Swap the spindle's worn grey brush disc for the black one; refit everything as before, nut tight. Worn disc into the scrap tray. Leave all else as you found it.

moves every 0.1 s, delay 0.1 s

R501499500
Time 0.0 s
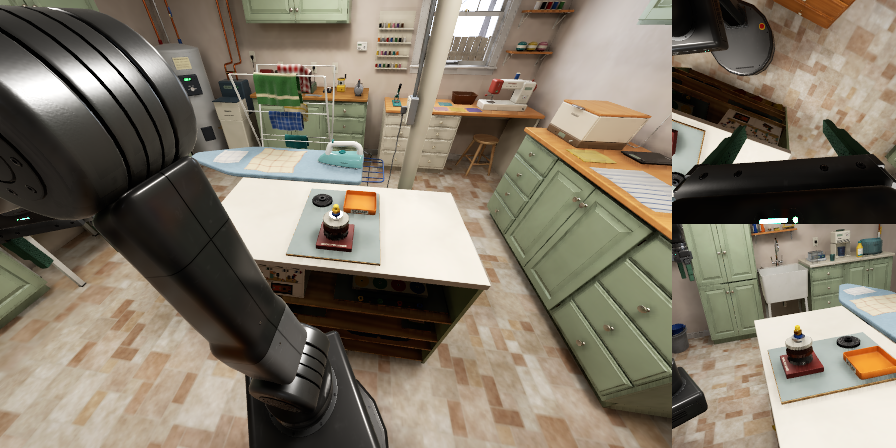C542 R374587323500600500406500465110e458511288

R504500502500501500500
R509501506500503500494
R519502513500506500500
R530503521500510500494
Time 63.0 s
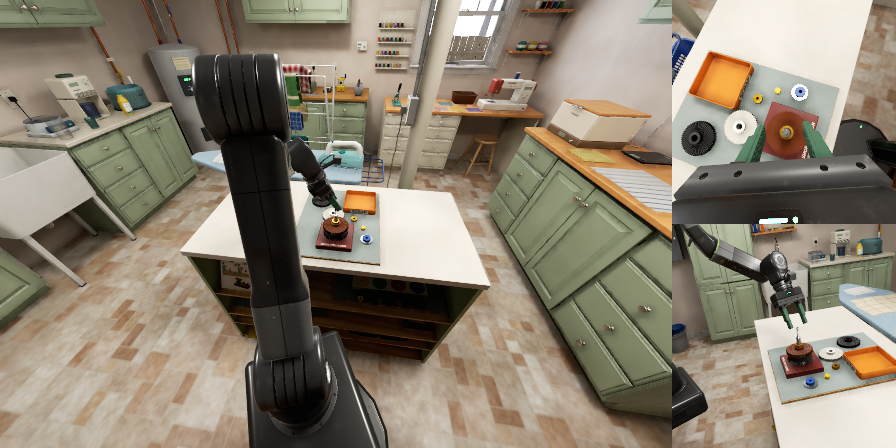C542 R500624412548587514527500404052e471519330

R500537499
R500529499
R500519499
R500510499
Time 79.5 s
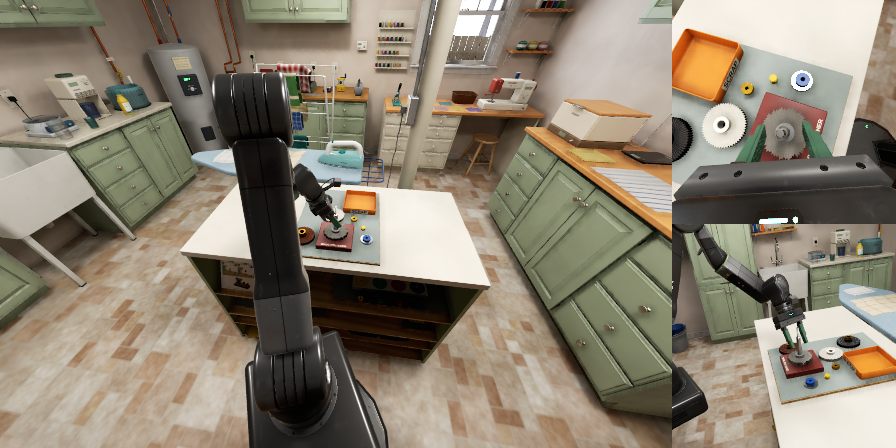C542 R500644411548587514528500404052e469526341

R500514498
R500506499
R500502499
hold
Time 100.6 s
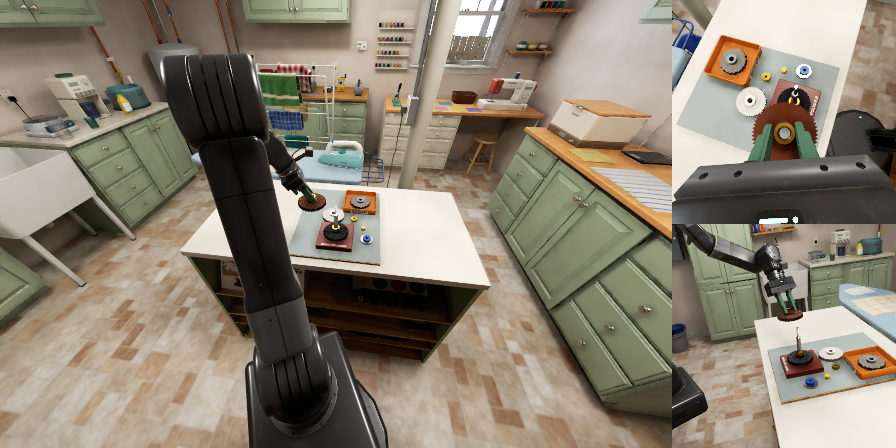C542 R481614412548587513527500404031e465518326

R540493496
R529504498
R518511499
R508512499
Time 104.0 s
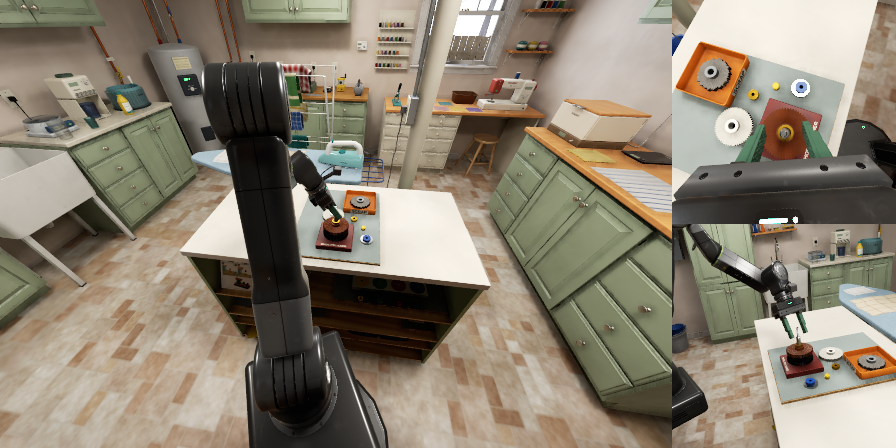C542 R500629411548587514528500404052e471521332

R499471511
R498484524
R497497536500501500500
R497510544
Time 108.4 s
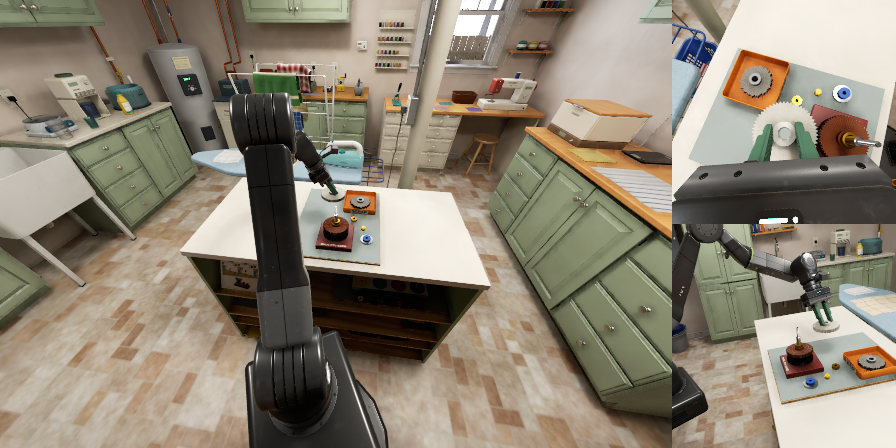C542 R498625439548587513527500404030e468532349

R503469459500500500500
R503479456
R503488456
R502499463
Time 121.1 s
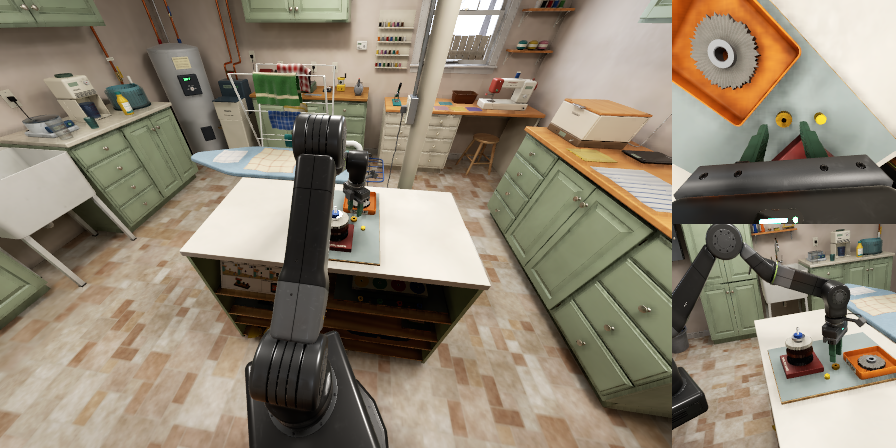C542 R519654437500600500564500423044e491545363

R499507499
R500503499
hold
hold
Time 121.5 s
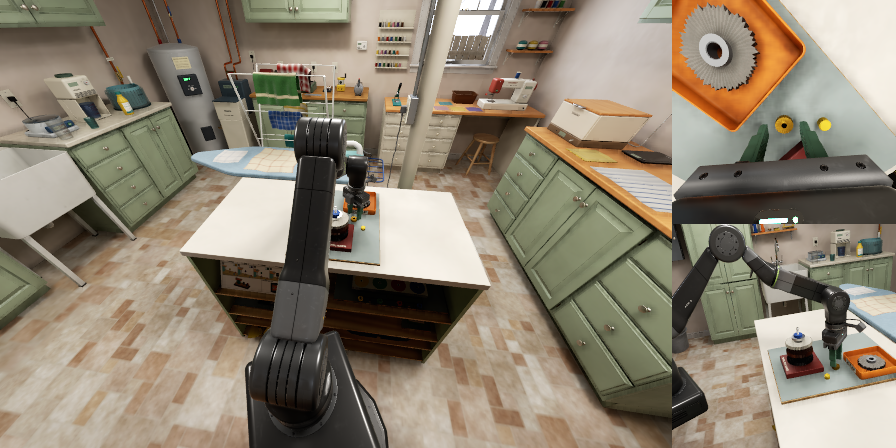C542 R519657437499600500565501424044e491547365

hold
R499503498
R499507498
R499510499
R499510499
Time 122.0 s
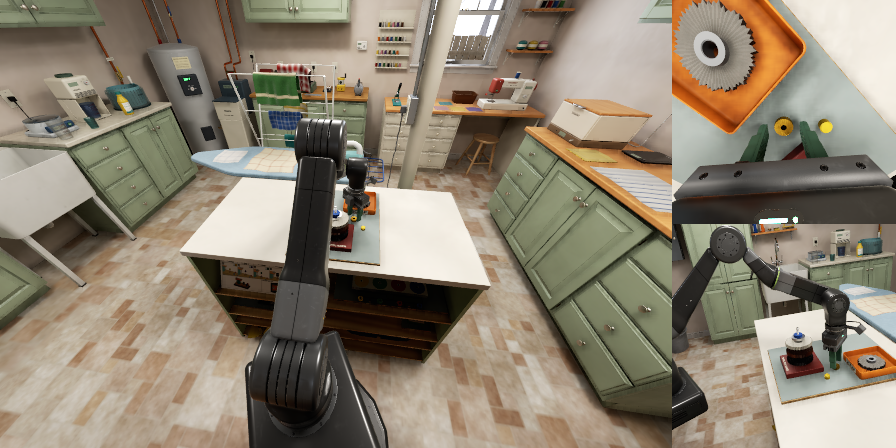C542 R519659437500600500564501424044e491548365

R499508499
R500505499
R500502499
R499501498
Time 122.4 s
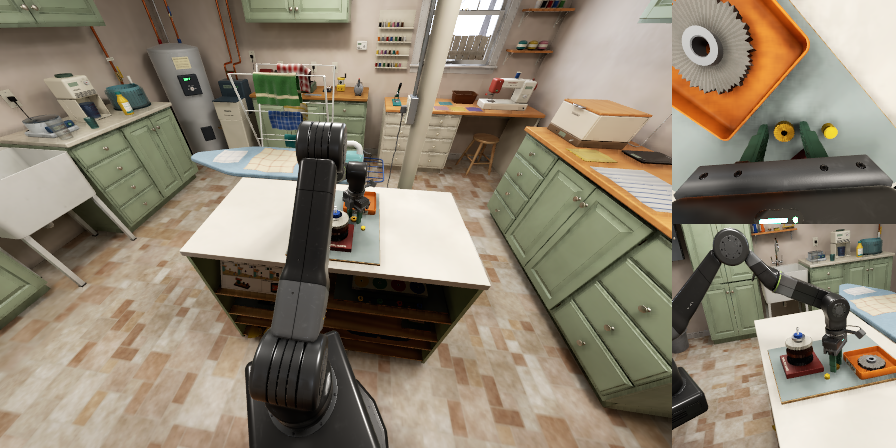C542 R519663437500600500564501424044e491550367

R499500498
hold
hold
R500499499500499500460
R500499499500499500460
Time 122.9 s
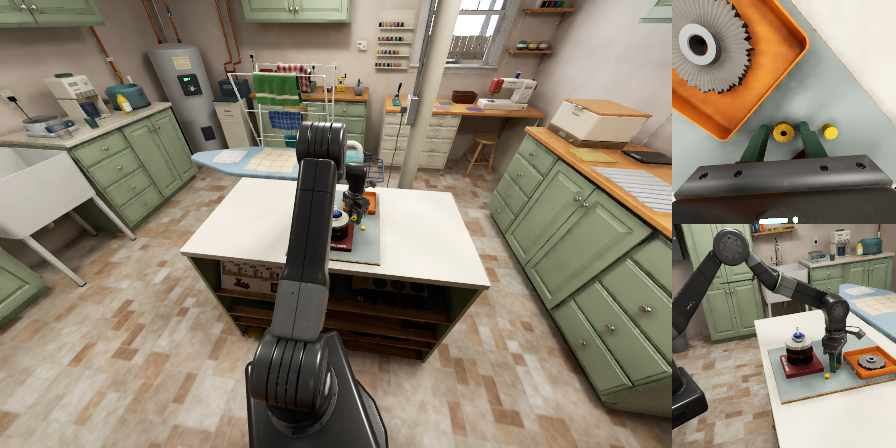C542 R518663437500600500565501424044e491550367

R499499499500500500460
R499499499500500500470
hold
hold
R500495499
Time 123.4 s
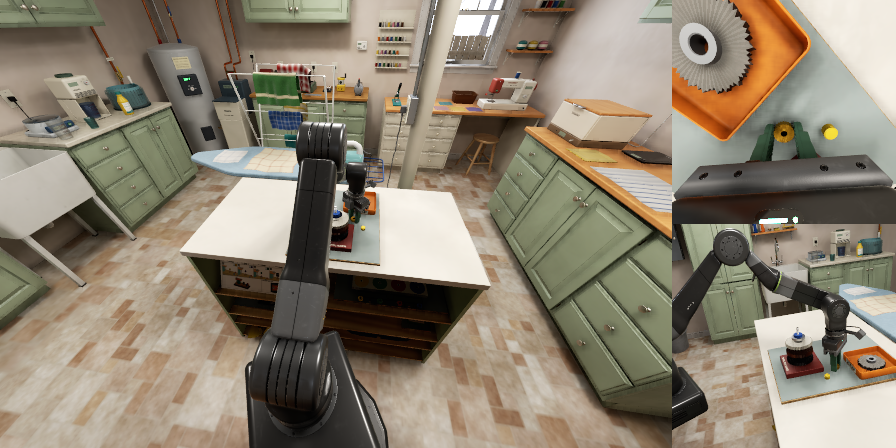C542 R518663437499600500565500424027e491550367

R500489499
R499479499500499499500
R499466498500496499500
R498455497500492500500
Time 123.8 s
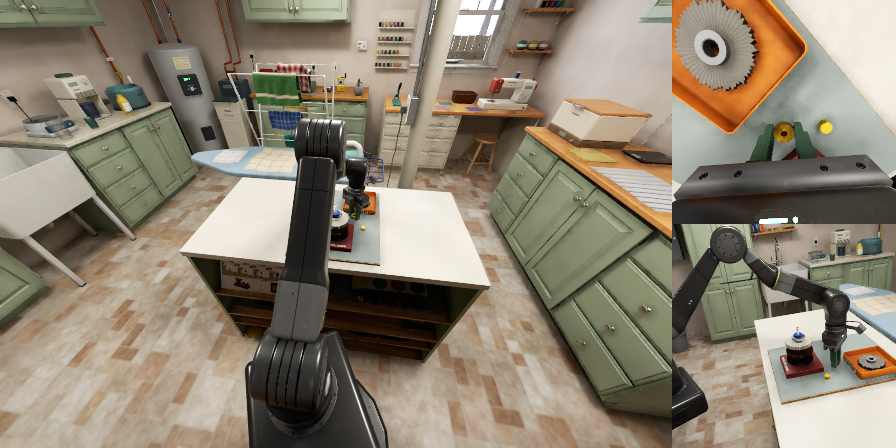C542 R518657437500600500566500425027e491548365

R496450495500489500500
R494448492500487500500
R491447488500485500500
R487450482500484500500
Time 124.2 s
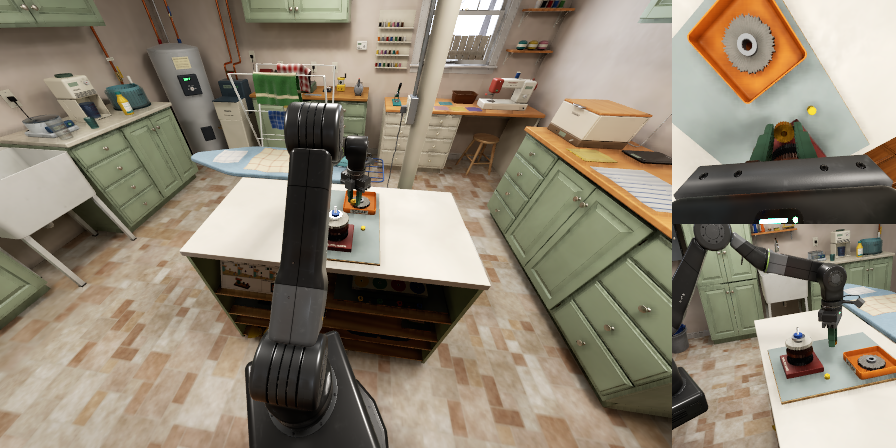C542 R517635435500600500578500438027e489538357

R482455476500484500500
R478462470500485500500
R473471464499486500500
R473482464499488500500
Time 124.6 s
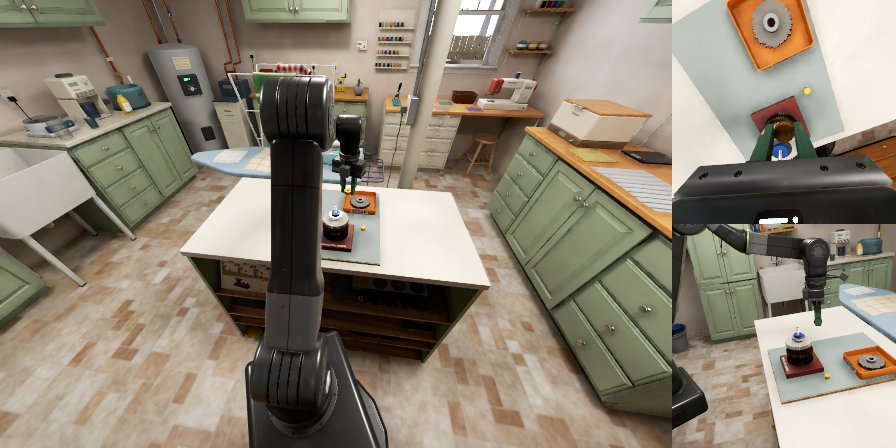C542 R508617424500600501591500458027e485527342

R476492469500490500500
R482501477500492500500
R488508484500494501500
R494512491500496501500
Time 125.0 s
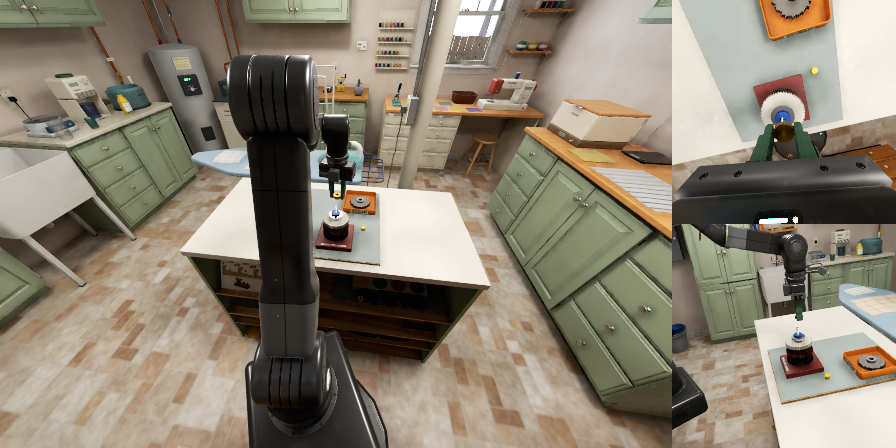C542 R499615412501600500596500471027e480519330

R498511495500497500500
R499508498500498500500
R499504499500499500500
R500502499
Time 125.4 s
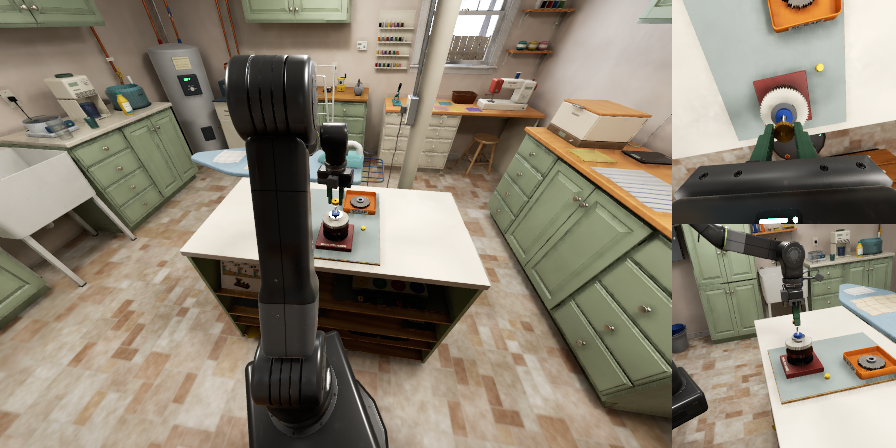C542 R498620411500600500597500475027e480519330

hold
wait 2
R499500499
R499502499
R500503499
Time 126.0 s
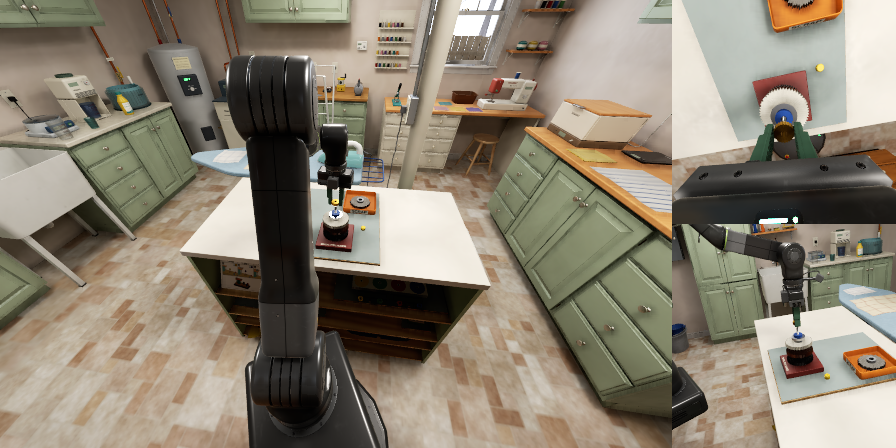C542 R498620411500600500597500475027e480519330

R500504499
R500505499
R499505499
R499505499
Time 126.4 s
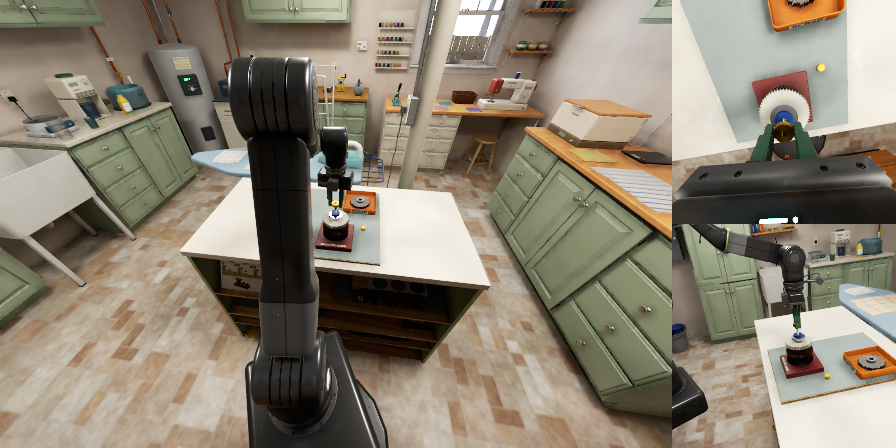C542 R498623411500600500597500475027e480520331

R500505499
R500505499
R500504499
R499504498
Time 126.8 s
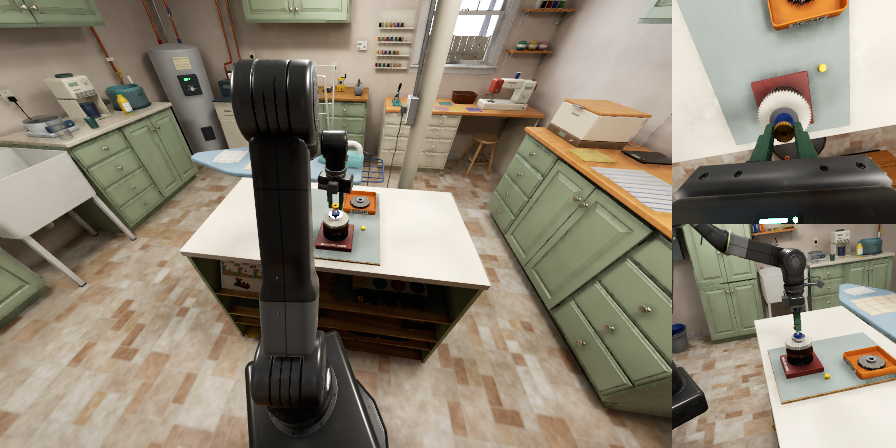C542 R498625411500600500597500475027e480521333

R499504498
R500504499
R500504499
R500503499
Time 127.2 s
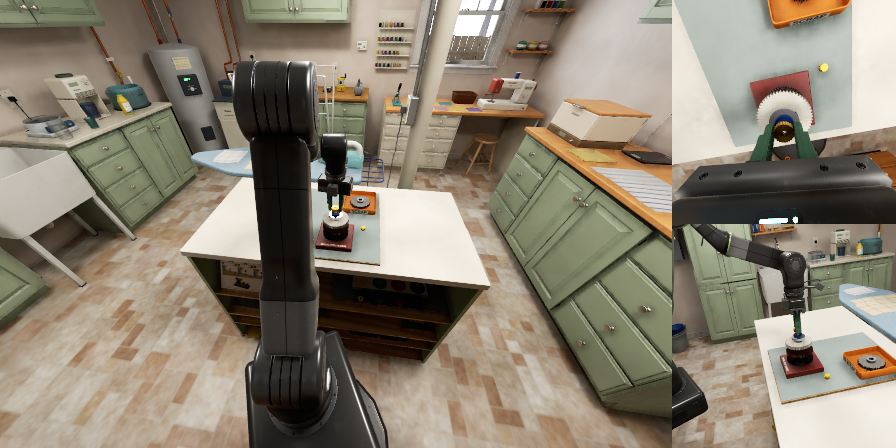C542 R498627411500600500597500475027e480521334

hold
hold
R499501499500523500500
R499501499500546500500
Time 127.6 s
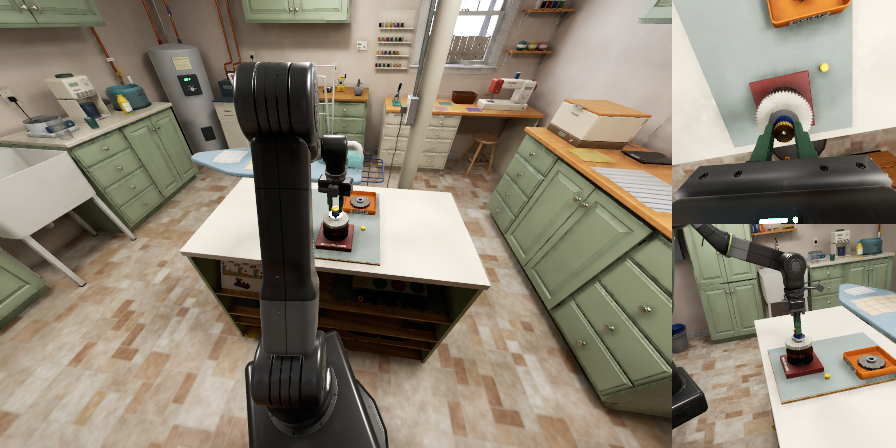C542 R498628411500600500597500475027e480521334

R499501499500555500500
R499501499500556500500
R499501499500556500500
R499501499500556500500
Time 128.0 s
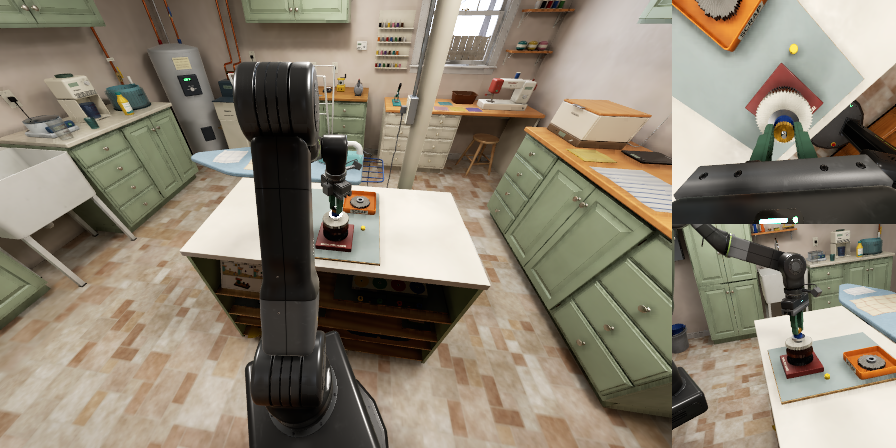C542 R498628411500600500554500416027e480521334

R499501500500556500500
R499501500500556500500
R499501500500556500500
R499501500500556500500
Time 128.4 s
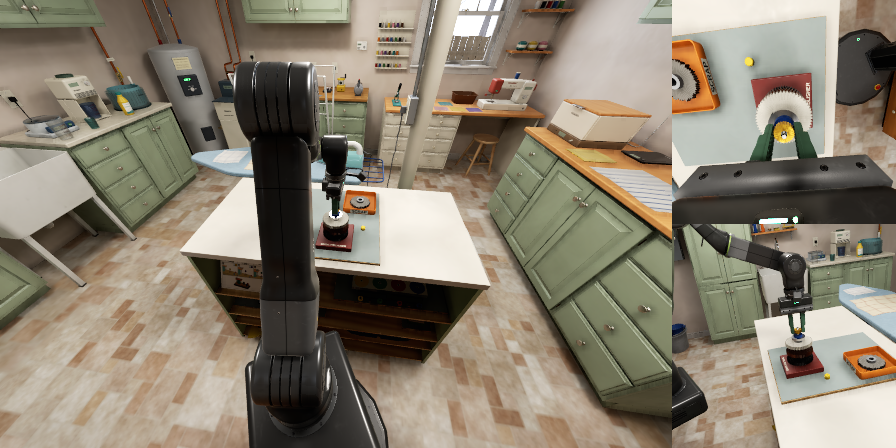C542 R498628411500600500474500403027e480521334

R499501500500556500500
R499501501500556500500
R499501501500556500500
R499501501500556500500
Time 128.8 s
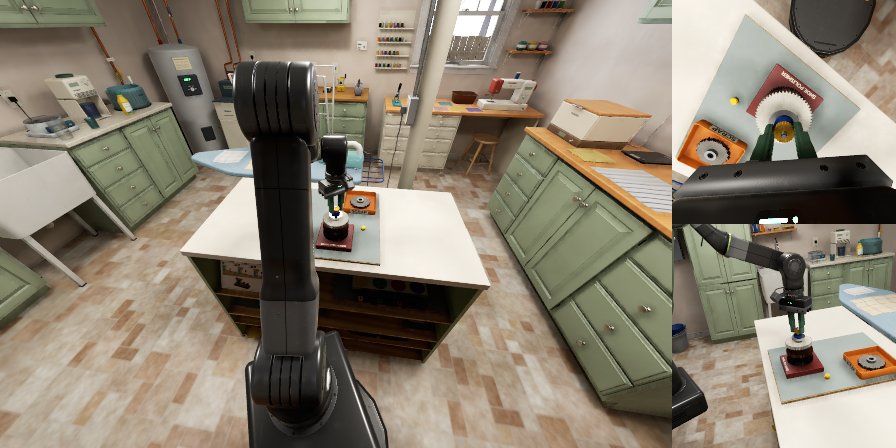C542 R498628411500600500411500454027e480521334

R499501501500556500500
R499501501500556500500
R500501501500556500500
R500501501500556500500
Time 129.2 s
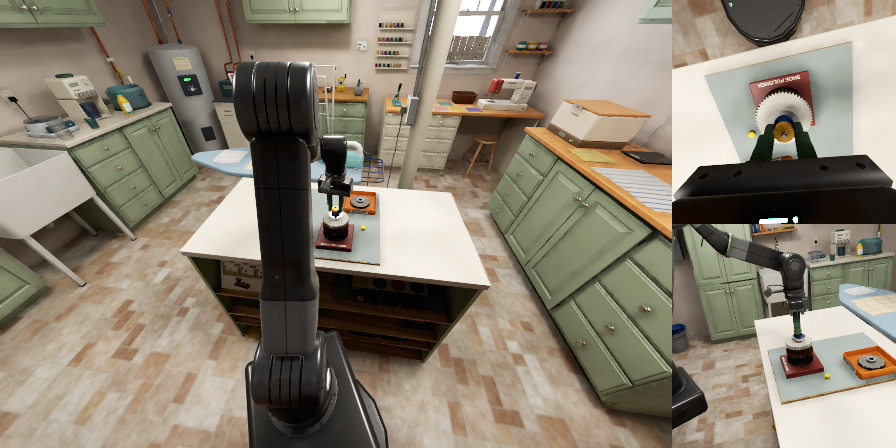C542 R498628411500600500406500535027e480521334

R500501501500556500500
R500501501501556500500
R500501501501556500500
R500501500500556500500
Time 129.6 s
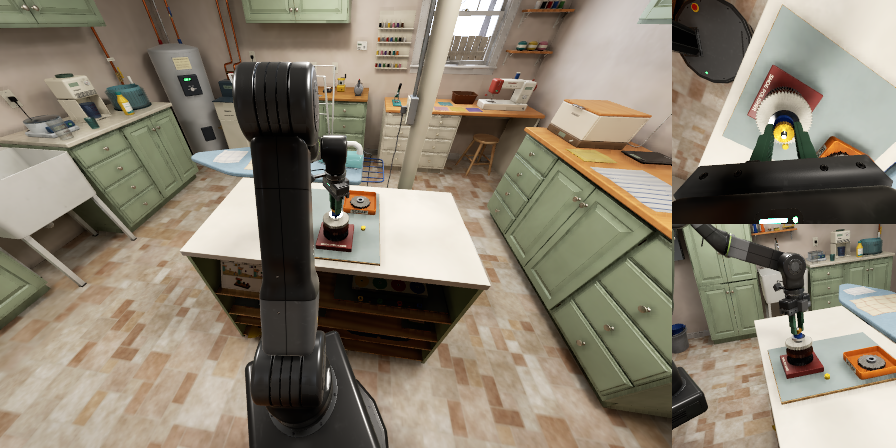C542 R498628411500600500463500593027e480521334

R500501500500556500500
R501501500500557500500
R501501500500557500500
R500501500500556500500
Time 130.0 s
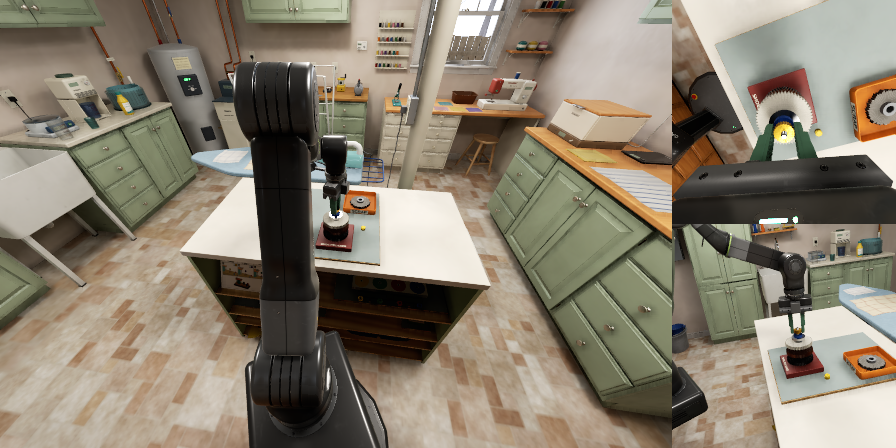C542 R498628411500600500545500590027e480521334

R500501499500556500500
R500501499500552500500
R500501499500533500500
hold
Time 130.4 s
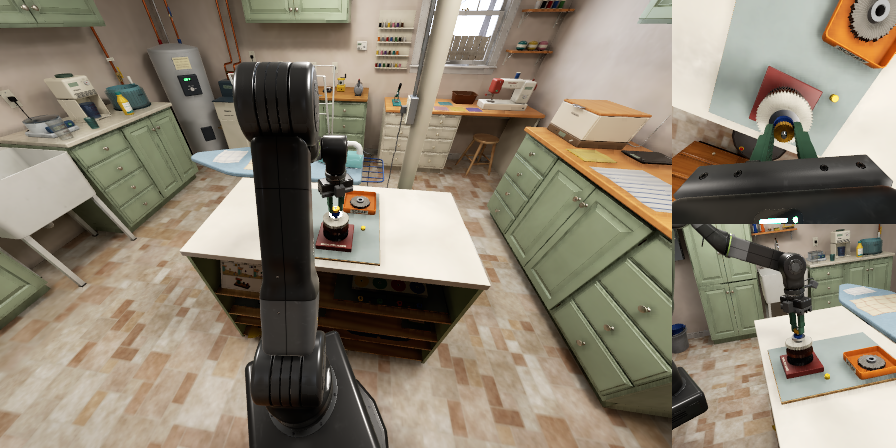C542 R498628411500600500596500529027e480521334

hold
hold
R500499499
hold
hold
hold
R500499499500500500512
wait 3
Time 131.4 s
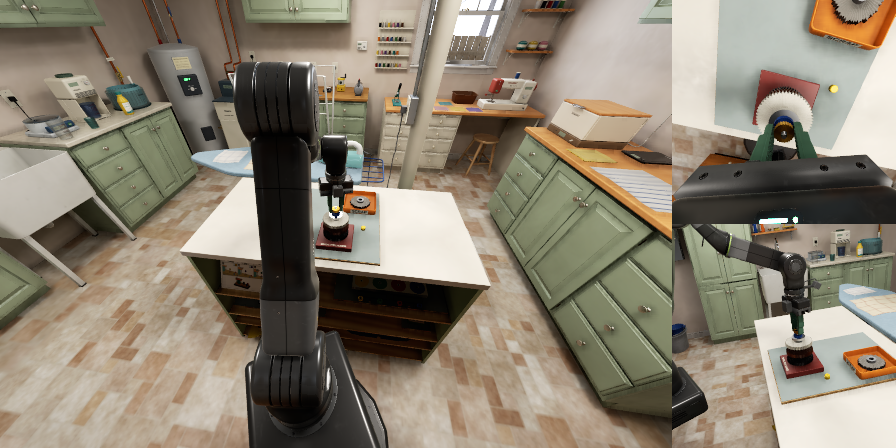C542 R498628411500600500598500519027e480521334

hold
hold
R499500499500492500500
R499501499500471500500
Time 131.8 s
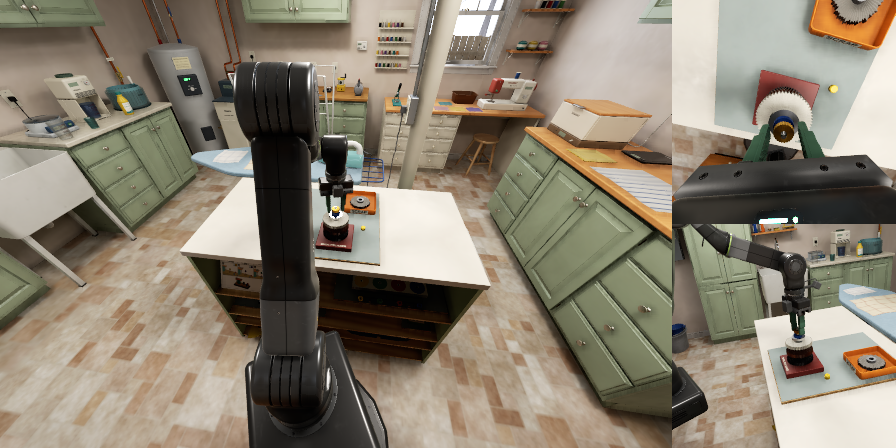C542 R498628411500600500598500519039e480521334

R500501498500452500500
R500500498500446500500
R500499499500445500500
R499499499501445500500
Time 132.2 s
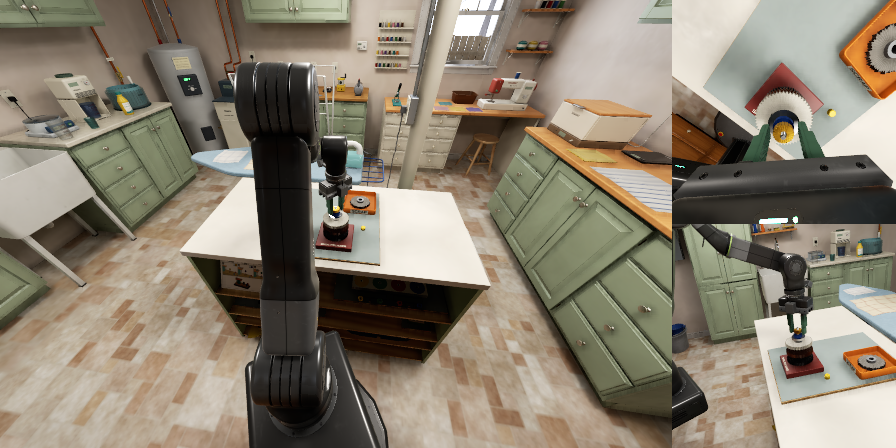C542 R498629411500600500570500572039e480521334

R499499498501445500500
R500499498500444500500
R500499499500444500500
R500499499500445500500
